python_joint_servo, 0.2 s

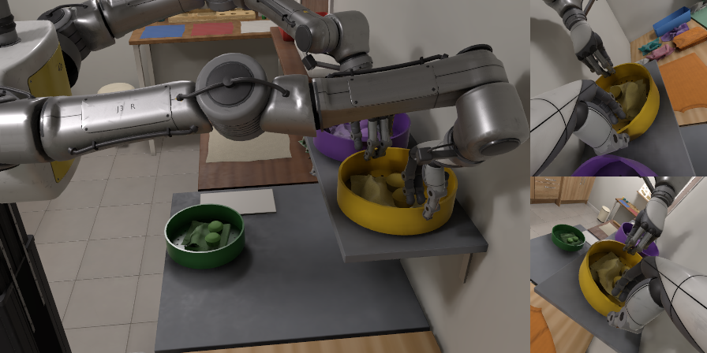R joints 92 29 -31 7 86 -104 -93, 776 -283 410, -1 1 -100, -9 100 1, 27, tips 15 29 134, 26 73 135, 7 72 135, -11 43 71. L joints 103 32 -91 77 113 -43 -7, 729 -83 410, 0 0 -100, -38 92 0, 25, tips 15 -32 134, 25 -73 135, 7 -73 135, -10 -44 71. Torso joints 859. Base. Camera 464 -963 919, 6 84 -54, 100 -9 -3
right.servo_j([1.598, 0.508, -0.545, 0.120, 1.506, -1.819, -1.621])
right.gripper.move(0.027)
right.move_thumb(0.015, 0.029, 0.134)
right.move_index(0.026, 0.073, 0.135)
right.move_middle(0.007, 0.072, 0.135)
right.move_ring(-0.011, 0.043, 0.071)
left.servo_j([1.791, 0.555, -1.583, 1.351, 1.969, -0.743, -0.117])
left.gripper.move(0.025)
left.move_thumb(0.015, -0.032, 0.134)
left.move_index(0.025, -0.073, 0.135)
left.move_middle(0.007, -0.073, 0.135)
left.move_ring(-0.010, -0.044, 0.071)
torso.move(0.859)
base.move(0.000, 0.000, 0.000)

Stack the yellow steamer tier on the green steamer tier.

right.servo_j([1.586, 0.501, -0.545, 0.115, 1.501, -1.807, -1.633])
right.gripper.move(0.025)
right.move_thumb(0.015, 0.031, 0.134)
right.move_index(0.026, 0.072, 0.135)
right.move_middle(0.007, 0.070, 0.135)
right.move_ring(-0.011, 0.043, 0.070)
left.servo_j([1.775, 0.551, -1.589, 1.352, 1.957, -0.729, -0.115])
left.gripper.move(0.024)
left.move_thumb(0.015, -0.033, 0.134)
left.move_index(0.025, -0.072, 0.135)
left.move_middle(0.007, -0.071, 0.135)
left.move_ring(-0.011, -0.044, 0.070)
